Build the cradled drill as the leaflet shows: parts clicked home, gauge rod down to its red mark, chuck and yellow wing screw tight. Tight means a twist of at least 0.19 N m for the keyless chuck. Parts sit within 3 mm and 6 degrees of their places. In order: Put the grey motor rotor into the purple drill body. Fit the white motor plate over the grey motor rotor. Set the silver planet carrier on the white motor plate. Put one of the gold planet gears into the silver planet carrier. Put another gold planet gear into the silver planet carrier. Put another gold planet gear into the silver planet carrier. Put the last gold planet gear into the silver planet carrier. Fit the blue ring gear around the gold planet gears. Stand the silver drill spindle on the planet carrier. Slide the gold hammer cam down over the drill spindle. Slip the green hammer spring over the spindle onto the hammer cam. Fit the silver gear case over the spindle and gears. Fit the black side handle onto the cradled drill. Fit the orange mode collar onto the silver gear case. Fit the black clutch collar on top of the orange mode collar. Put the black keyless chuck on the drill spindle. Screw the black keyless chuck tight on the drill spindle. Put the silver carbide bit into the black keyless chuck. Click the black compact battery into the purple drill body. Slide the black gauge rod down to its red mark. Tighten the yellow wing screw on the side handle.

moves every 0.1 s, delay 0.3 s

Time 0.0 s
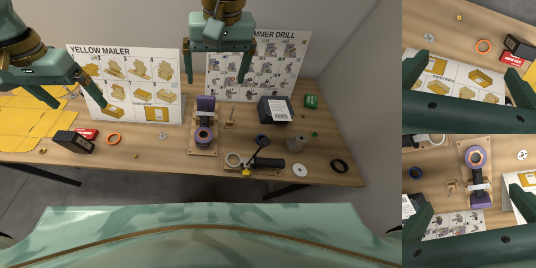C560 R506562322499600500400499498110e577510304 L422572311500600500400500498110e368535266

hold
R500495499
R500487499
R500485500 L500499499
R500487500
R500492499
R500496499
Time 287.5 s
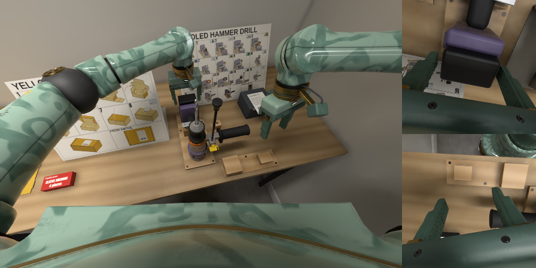C560 R553595306511597479413500451065e612528289 L484613354501600497403500477085e431556306

L500458500500506500500
L500453500500509500500
L500452499500510500500
L500455499500509500500
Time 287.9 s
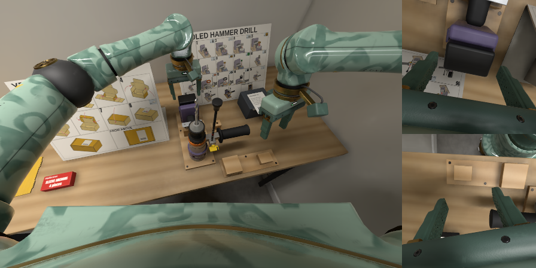C560 R553595306511597479413500451065e612528289 L483602355501600496402500480085e430548308

L500461499499508500500
L500472499499506500500
L500483500500503500500
L499492500
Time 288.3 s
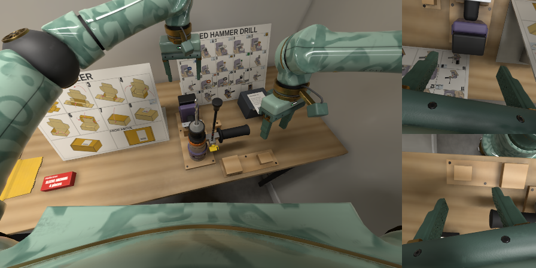C560 R553595306511597479413500452065e612528289 L484582354501600496400500493085e431536309

hold
hold
hold
hold
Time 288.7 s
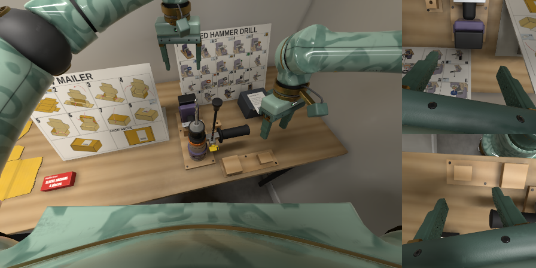C560 R553595306511597479413500451065e612528289 L483575354501600496400501498085e431533309

hold
hold
L500500500
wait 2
B499500500
B490498500
B476495501
B462492501
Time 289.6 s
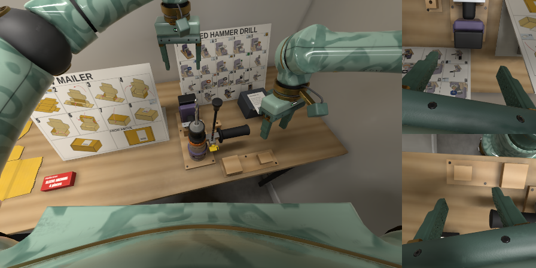C560 R553595306511597479413500452065e612528289 L483576355501600496400500497085e431533308

B455490501
L501498496 B458491501
B470494501
hold
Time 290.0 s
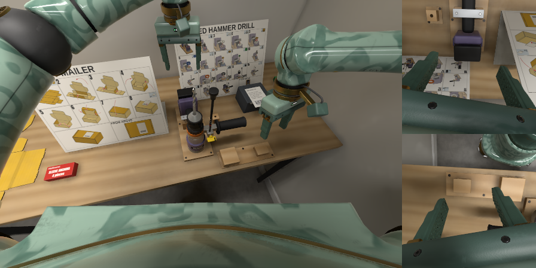C560 R553595306511597479413500451065e612528289 L484575355501600496400501497085e431533309

hold
hold
hold
hold
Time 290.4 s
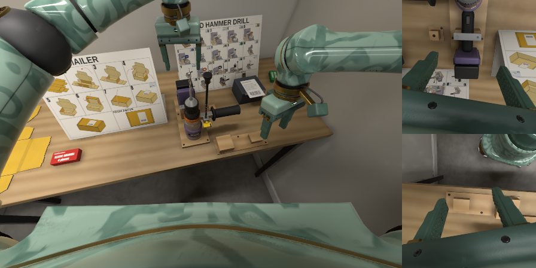C560 R553595306511597480413500451065e613528289 L484576355501600496400500497085e431534309

hold
hold
hold
hold
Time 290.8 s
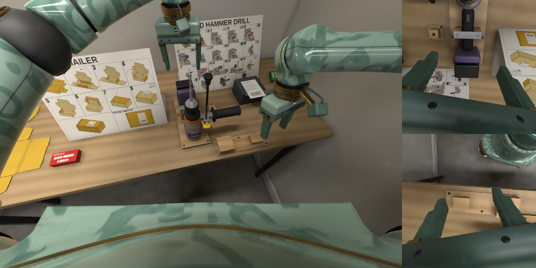C560 R553595306511597480413500451065e612528289 L484575355501600496400500497085e431534309

hold
R493508501504502502477 L503491495500504500460
R484518504508503504500 L506482491501508500460
R475523505511505505500 L510473485501512500460
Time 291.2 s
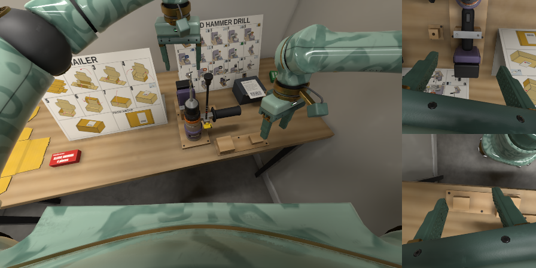C560 R553595306511597479413500452065e612528289 L484576355501600496400500497085e431534309

R467523506513506506500 L513469479501515500460
R461518507515506507500 L516470474501516500466
R458511507516506507500 L518473472501517500500
R456503507516507507500 L520478470501517500500
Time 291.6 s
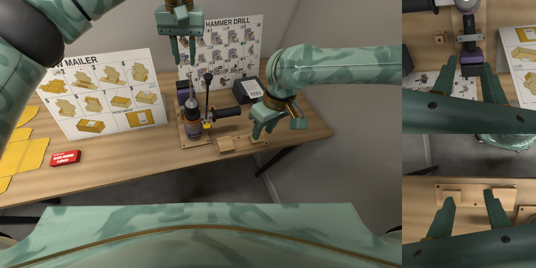C560 R542605308504600493409501458042e609535292 L488565349500600497401500514004e431527308

R455497507516507507500 L522483468501516500500
R456491507516506506500 L521490468500515500500e508496499
R458487508516506506500 L519497471500514499500
R462485509515506505500 L513504481500510499500
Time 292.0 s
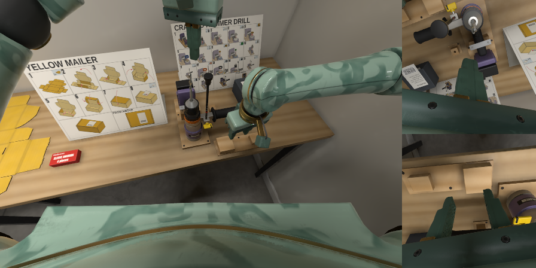C560 R526607311496599514406501466042e602538298 L495556338500600499407500536000e433521307

R468486508513505504500 L506508491500506500500
R479494505509503503500 L502506496500503500500
R490502503506502502500
R497503501
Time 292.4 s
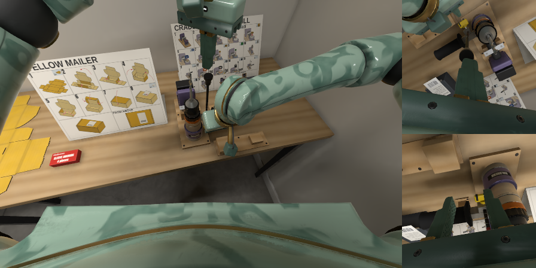C560 R507601315491592538403500475042e583535307 L502557328500600500415500552000e436522308

L500499500
hold
hold
L501505500
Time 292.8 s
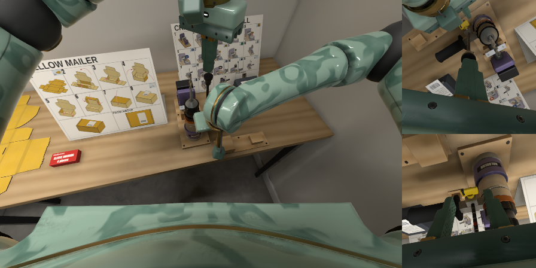C560 R505602316490590543403500477042e580536308 L503557327500600500415500553000e436522308

L502511501
L501514501
L500515500
L500515500
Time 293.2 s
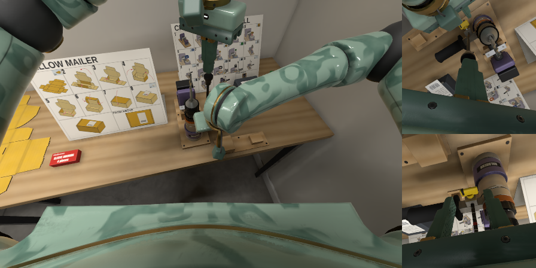C560 R505602316490590543403500477042e580536308 L503559328500600500415500553000e436524308

L500515499
L500514499e498515501
L500512499
L500507499
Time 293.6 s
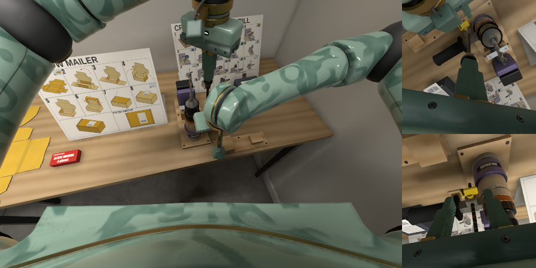C560 R505602316490590543403500477042e580536308 L503566328500600500415500553000e436529309

hold
hold
hold
L500502499
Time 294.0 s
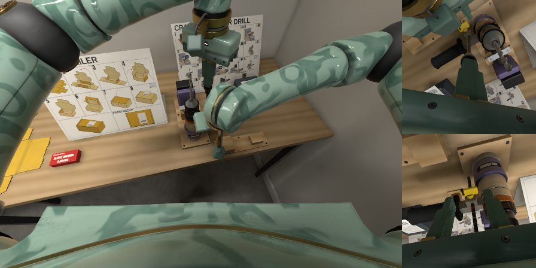C560 R505602316490590543403500477042e580536308 L503569328500600500415500553000e436532309

L500504499
L500505500
L500505500
hold
hold
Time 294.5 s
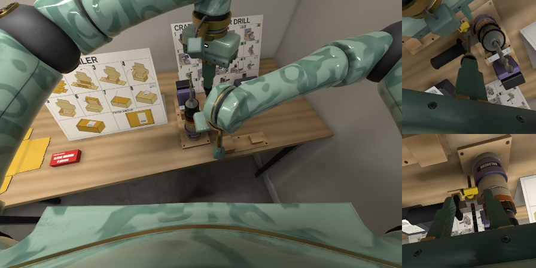C560 R505602316490590543403500477042e580536308 L503570328500600500415500553000e436533309

hold
R499506504 L500489499
R498513508 L500477499
R498516509 L500469500
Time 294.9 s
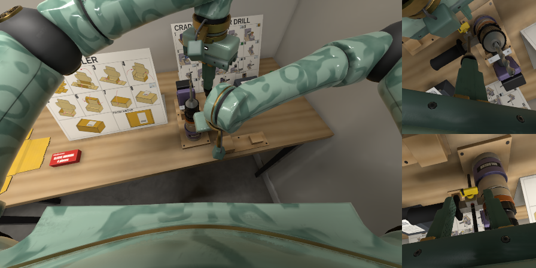C560 R505602316490590543403500477042e580536308 L503571328500600500415500553000e436533309

R499515508 L497468499
R499513507 L485475497e488484497
R499509505500501500500 L471486495500500500540
R499505503 L459498493500500500540
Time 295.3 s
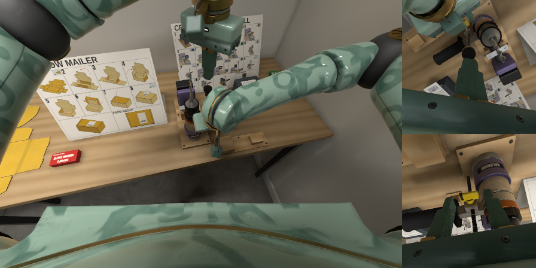C560 R504607319490590543403500477042e579540308 L503561328500600500415500553000e436526308

R499501500 L452506492500500500540
L450511491499500500520e452512490
L450512491e453515487
L450513491e453515483
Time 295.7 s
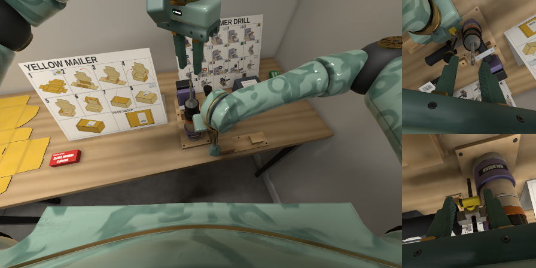C560 R504611321490590543402500478042e579543308 L487557325501600501415500553040e420523305

L450513491e456514480
L453512492
L458510493
L470506495e473501481
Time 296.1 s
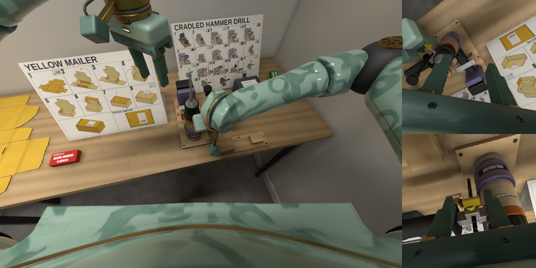C560 R504611321490590543402500478042e579543308 L465562321501600500415501553050e400529298

L481503496e484496487
L491501498
hold
hold
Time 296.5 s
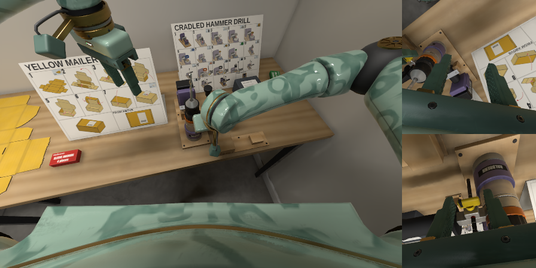C560 R504611321490590543402500478042e579543308 L452565319501600500415501553050e390531292

R500500500
R500500500500500500485
hold
hold
hold
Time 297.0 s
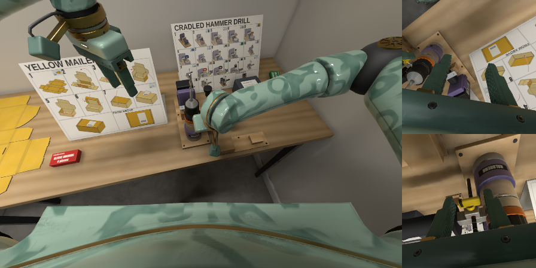C560 R504611321490590543402500478042e579543308 L451566319500600500415500553050e388531290

hold
R499499500499500505500
R499499499498500512500
R498499499495500522500
R497499498493500529500
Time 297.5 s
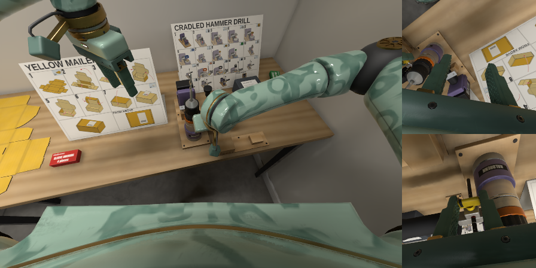C560 R504611321488590542402497478030e581544307 L451566319500600500415500553050e388531290

R497499498492500533500
R497498498492501536500
R497498498491500538500
R498497497491500539500
